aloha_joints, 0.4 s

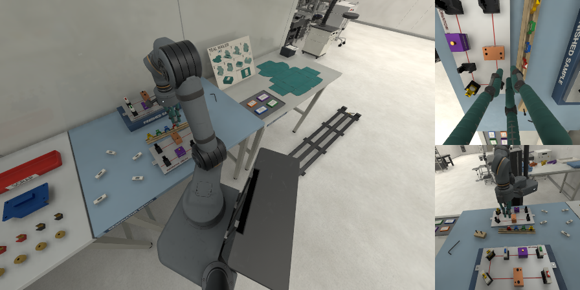R joints 74 -41 15 104 -20 72 26, 380 -326 109, 0 0 -100, 98 20 0, 22. Torso joints 700. Base. Camera -33 101 664, 22 -54 -81, -92 -38 0
[1.286, -0.724, 0.253, 1.823, -0.353, 1.256, 0.456, 0.17, 0.700, 0.000, 0.000, 0.000]

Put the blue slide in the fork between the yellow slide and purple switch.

[1.212, -0.730, 0.408, 1.630, -0.355, 1.290, -0.118, 0.17, 0.700, 0.000, 0.000, 0.000]
